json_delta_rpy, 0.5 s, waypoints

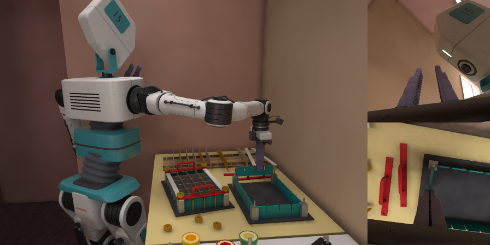R 287 -613 904, 0 0 -100, -84 -55 0, 2. L 233 -26 1330, -14 -65 74, -92 36 14, 30. Base. Camera -838 -883 1347, 85 48 -21, 48 -87 -3

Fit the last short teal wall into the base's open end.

{"right": {"position": {"x": -0.4, "y": -0.5, "z": -13.0}, "grip": 0.00}, "left": {"position": {"x": 0.0, "y": 0.1, "z": 0.0}}}
